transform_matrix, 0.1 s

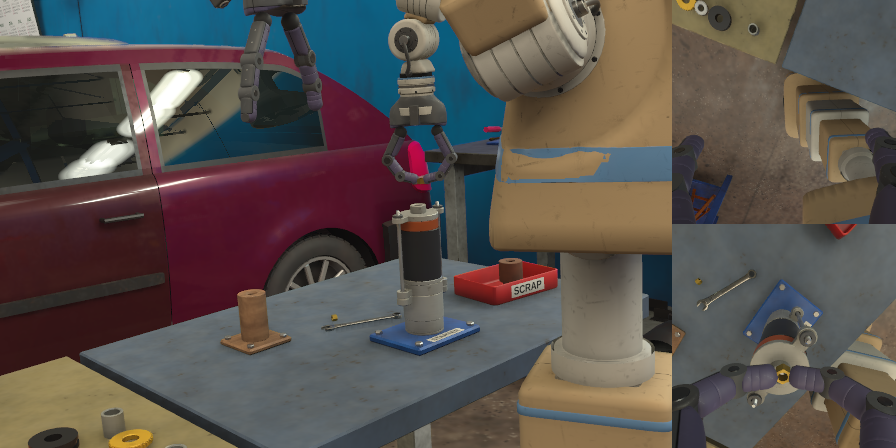R 323 -237 255, 0 0 -100, -98 -20 0, 7, tips 0 -13 129, 0 11 130. L 301 239 426, 0 0 -100, 0 -100 0, 126, tips 0 75 146, 0 -74 147. Base. Camera -159 1047 470, 44 -88 -19, -90 -43 -7
right matrix: 0.199 -0.980 0.003 0.323 -0.980 -0.199 -0.002 -0.237 0.002 -0.002 -1.000 0.255; gripper: 0.007; thumb: 0.000 -0.013 0.129; index: 0.000 0.011 0.130
left matrix: 1.000 0.000 -0.001 0.301 0.000 -1.000 0.003 0.239 -0.001 -0.003 -1.000 0.426; gripper: 0.126; thumb: 0.000 0.075 0.146; index: 0.000 -0.074 0.147
base: 0.000 0.000 0.000

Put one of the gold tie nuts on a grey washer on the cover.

right matrix: 0.317 -0.949 -0.002 0.335 -0.949 -0.317 0.001 -0.190 -0.001 0.001 -1.000 0.253; gripper: 0.000; thumb: 0.000 -0.011 0.128; index: 0.000 0.008 0.128
left matrix: 1.000 0.000 -0.001 0.301 0.000 -1.000 0.000 0.240 -0.001 0.000 -1.000 0.426
